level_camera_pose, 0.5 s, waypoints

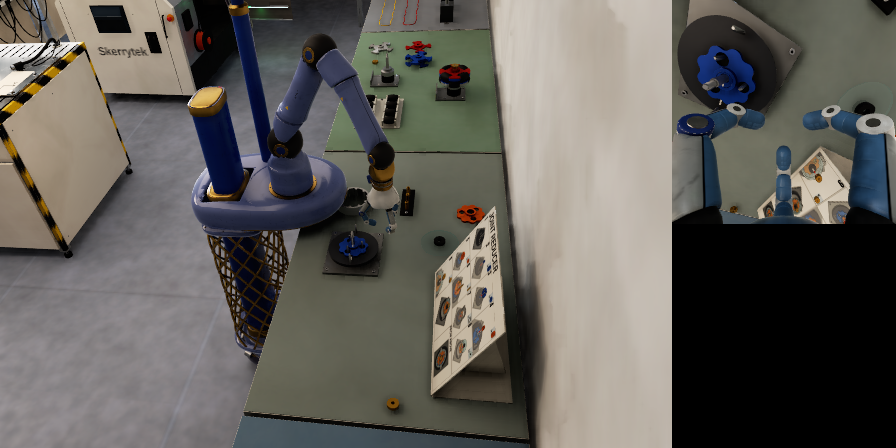R 40 1132 1312, 0 100 0, 99 0 -16, 46, tips 0 -31 132, 26 16 132, -27 15 133. Base. Camera 1249, -6 65 76, 100 9 0
R510783578500600500599500484046t500500500i500500500m500500500 B500500500

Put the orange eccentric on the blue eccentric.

R560785577500600500599500485046
